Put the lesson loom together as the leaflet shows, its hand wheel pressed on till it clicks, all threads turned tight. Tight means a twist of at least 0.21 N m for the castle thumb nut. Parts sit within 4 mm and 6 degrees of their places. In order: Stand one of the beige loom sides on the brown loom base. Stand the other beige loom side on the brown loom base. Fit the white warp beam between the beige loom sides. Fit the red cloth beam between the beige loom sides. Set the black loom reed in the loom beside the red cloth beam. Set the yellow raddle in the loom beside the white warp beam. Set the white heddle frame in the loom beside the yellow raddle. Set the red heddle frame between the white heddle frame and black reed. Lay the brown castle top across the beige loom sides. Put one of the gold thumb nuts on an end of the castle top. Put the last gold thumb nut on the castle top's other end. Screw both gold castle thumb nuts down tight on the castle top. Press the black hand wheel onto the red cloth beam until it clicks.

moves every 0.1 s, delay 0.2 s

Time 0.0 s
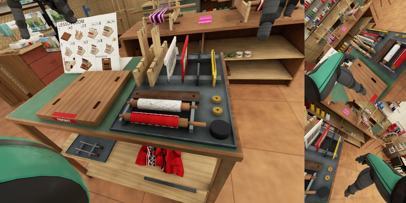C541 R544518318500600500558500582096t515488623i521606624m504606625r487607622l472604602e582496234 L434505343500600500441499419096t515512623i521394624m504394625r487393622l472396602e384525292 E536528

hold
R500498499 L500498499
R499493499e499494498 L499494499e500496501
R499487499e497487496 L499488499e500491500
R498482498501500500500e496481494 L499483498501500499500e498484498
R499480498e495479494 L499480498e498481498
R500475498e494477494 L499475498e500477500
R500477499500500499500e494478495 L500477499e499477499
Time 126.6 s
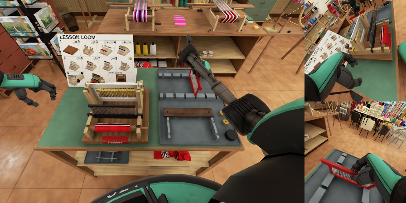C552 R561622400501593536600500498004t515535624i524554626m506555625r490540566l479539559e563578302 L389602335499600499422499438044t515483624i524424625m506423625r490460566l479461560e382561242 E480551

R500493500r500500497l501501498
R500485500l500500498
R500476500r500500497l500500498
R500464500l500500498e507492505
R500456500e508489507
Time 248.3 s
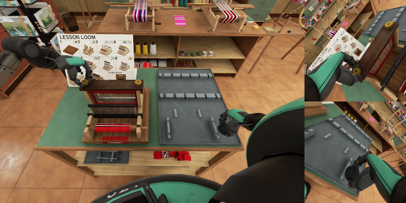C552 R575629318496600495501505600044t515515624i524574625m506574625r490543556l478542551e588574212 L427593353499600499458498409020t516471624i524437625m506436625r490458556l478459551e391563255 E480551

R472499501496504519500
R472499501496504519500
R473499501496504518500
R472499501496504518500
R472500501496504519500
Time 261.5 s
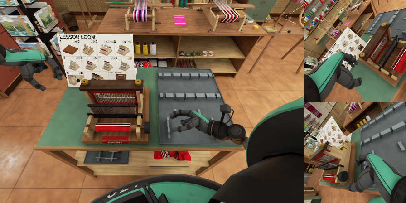C552 R520620320405530495505534594068t515505624i523588625m507589626r490541566l479539560e590578221 L409577336500600499458499409044t515483624i524424625m506424625r490460566l479461560e379558239 E480551

hold
hold
hold
hold
hold
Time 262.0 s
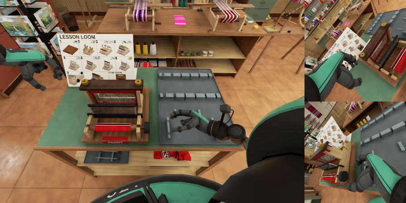C552 R520620320405530495505534594068t515505624i523588625m507589626r490541566l479539560e590578221 L409577336500600499458499409044t515483624i524424625m506424625r490460566l479461560e379558239 E480551

done
